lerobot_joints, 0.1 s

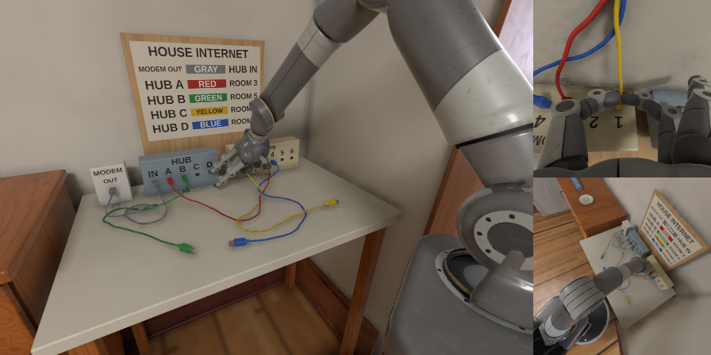R joints 20 33 5 101 -16 19 -80, 725 -197 866, 47 -15 -87, 36 93 4, 0, tips 0 -14 158, 30 112 167, 0 8 160, -30 110 169. Torso joints 661. Base. Camera 164 402 1223, 55 -72 -42, -79 -61 1
{"j1.pos": 19.8, "j2.pos": 33.2, "j3.pos": 4.6, "j4.pos": 100.7, "j5.pos": -15.7, "j6.pos": 19.1, "j7.pos": -80.1, "grip.pos": 0, "thumb_x.pos": 0.0, "thumb_y.pos": -13.7, "thumb_z.pos": 158.1, "index_x.pos": 30.3, "index_y.pos": 111.9, "index_z.pos": 167.3, "middle_x.pos": 0.0, "middle_y.pos": 7.8, "middle_z.pos": 160.0, "ring_x.pos": -30.3, "ring_y.pos": 110.1, "ring_z.pos": 168.8, "t1.pos": 661.5, "forward.pos": 0.0, "left.pos": 0.0, "turn_left.pos": 0.0}

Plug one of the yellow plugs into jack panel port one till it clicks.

{"j1.pos": 20.0, "j2.pos": 33.6, "j3.pos": 4.8, "j4.pos": 100.0, "j5.pos": -15.7, "j6.pos": 19.4, "j7.pos": -80.3, "grip.pos": 0, "thumb_x.pos": 0.0, "thumb_y.pos": 4.1, "thumb_z.pos": 146.1, "index_x.pos": 30.3, "index_y.pos": 103.9, "index_z.pos": 172.3, "middle_x.pos": 0.0, "middle_y.pos": -20.1, "middle_z.pos": 138.9, "ring_x.pos": -30.3, "ring_y.pos": 108.1, "ring_z.pos": 169.8, "t1.pos": 661.5, "forward.pos": 0.1, "left.pos": 0.0, "turn_left.pos": 0.0}
